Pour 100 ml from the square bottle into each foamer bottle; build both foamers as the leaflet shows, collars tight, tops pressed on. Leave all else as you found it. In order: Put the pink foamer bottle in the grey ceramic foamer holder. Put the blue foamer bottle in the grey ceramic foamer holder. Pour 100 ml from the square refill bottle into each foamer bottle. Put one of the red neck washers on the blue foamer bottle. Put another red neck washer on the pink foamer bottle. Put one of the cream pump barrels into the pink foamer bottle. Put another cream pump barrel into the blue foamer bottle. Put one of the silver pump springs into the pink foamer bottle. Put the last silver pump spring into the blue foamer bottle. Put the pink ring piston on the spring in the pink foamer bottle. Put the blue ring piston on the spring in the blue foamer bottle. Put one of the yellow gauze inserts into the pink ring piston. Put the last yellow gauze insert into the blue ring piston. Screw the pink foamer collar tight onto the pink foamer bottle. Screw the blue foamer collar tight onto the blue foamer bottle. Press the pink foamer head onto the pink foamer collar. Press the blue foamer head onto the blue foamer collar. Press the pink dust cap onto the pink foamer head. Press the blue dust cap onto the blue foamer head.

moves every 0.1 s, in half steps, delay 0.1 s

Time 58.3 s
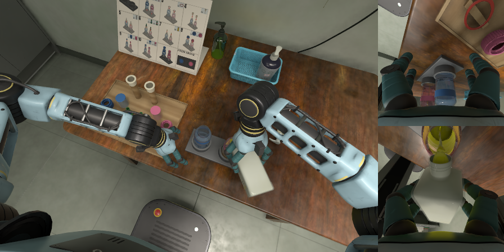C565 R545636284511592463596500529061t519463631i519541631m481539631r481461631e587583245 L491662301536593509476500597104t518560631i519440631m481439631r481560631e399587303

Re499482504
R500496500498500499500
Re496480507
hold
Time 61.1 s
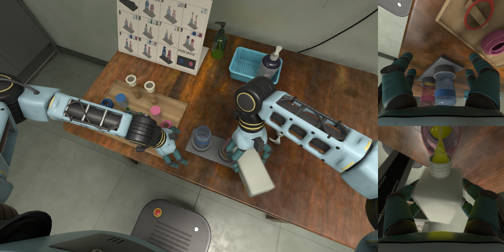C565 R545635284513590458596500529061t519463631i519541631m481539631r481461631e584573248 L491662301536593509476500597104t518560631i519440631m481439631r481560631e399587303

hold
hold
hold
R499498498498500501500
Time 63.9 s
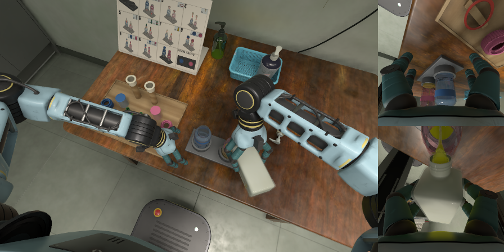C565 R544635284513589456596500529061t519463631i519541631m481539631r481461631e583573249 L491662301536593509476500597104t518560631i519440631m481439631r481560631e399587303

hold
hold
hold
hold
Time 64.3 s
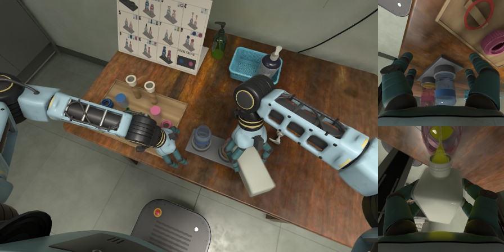C565 R544635284513589456596500529061t519463631i519541631m481539631r481461631e583573249 L491662301536593509476500597104t518560631i519440631m481439631r481560631e399587303

hold
R499500498
R499500498502500499500
hold
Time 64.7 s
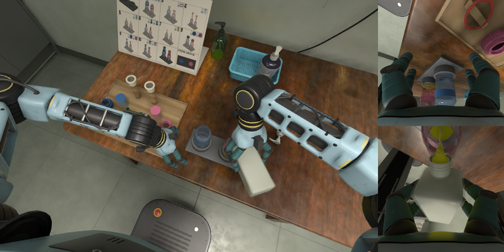C565 R544635285513589456596500529061t519463631i519541631m481539631r481461631e583573249 L491662301536593509476500597104t518560631i519440631m481439631r481560631e399587303

hold
hold
hold
hold
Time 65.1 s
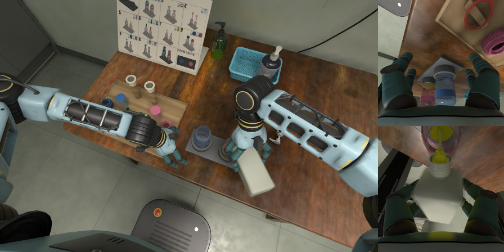C565 R544635285513589457596500529061t519463631i519541631m481539631r481461631e584573249 L491662301536593509476500597104t518560631i519440631m481439631r481560631e399587303

hold
hold
hold
hold
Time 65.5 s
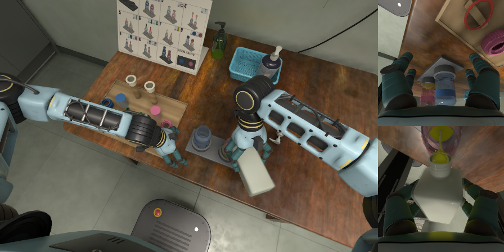C565 R544635285513589457596500529061t519463631i519541631m481539631r481461631e584573249 L491662301536593509476500597104t518560631i519440631m481439631r481560631e399587303

hold
R499496498498500501500
hold
hold
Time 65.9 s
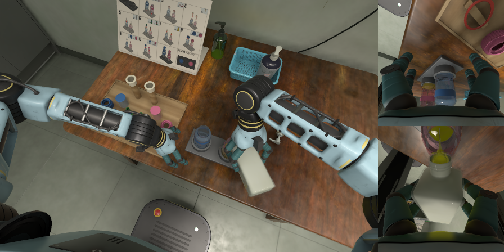C565 R544635285513589456596500529061t519463631i519541631m481539631r481461631e584573249 L491662301536593509476500597104t518560631i519440631m481439631r481560631e399587303

hold
hold
hold
hold
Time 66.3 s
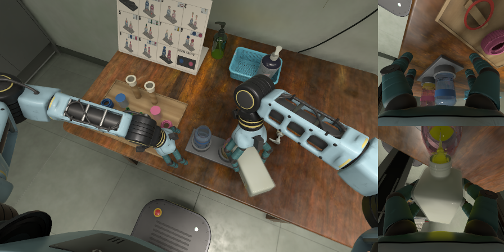C565 R544635285513589456596500529061t519463631i519541631m481539631r481461631e583573249 L491662301536593509476500597104t518560631i519440631m481439631r481560631e399587303

hold
hold
R499498498499500498500
hold
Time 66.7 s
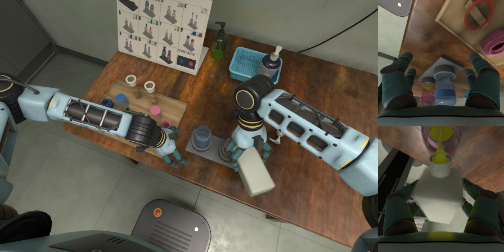C565 R544635285513589456596500529061t519463631i519541631m481539631r481461631e583573249 L491662301536593509476500597104t518560631i519440631m481439631r481560631e399587303

R499500498502500499500
R501506496512500505500
R502510493523500508500
R502510491525500507500
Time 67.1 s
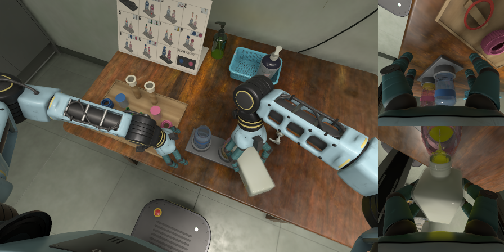C565 R544636285512590459596500529061t519463631i519541631m481539631r481461631e585573247 L491662301536593509476500597104t518560631i519440631m481439631r481560631e399587303

R500506494518500505500
R499502496509500503500t500522497m500462488
hold
hold
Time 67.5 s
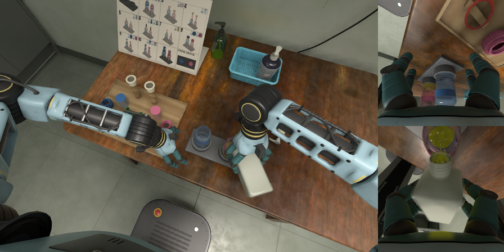C565 R545637284509595469596500529061t519463631i519541631m481538631r481461631e588573243 L491662301536593509476500597104t518560631i519440631m481439631r481560631e399587303

hold
hold
hold
hold
